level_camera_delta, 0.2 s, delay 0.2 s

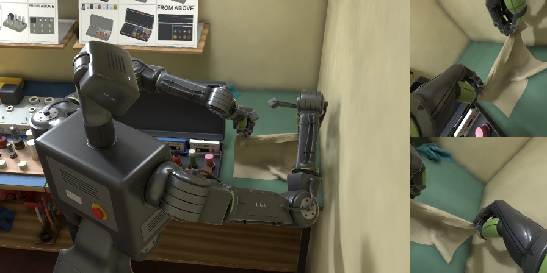R 264 982 1210, 1 100 3, 23 -3 97, 0, tips 15 45 122, 22 56 125, 5 55 124, -12 52 122, -28 54 109. L 87 1006 1234, 2 100 2, -59 3 -81, 0, tips 16 -46 121, 22 -58 125, 4 -55 123, -13 -53 122, -28 -55 110. Base. Camera 1953, -2 63 77, 100 4 0

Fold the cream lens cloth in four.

R503523523500500500500t502513494i499491497m500497499r500500500l500500500 L503520520500500500500t501489495i499510496m500502499r500500500l500500500 B500500500
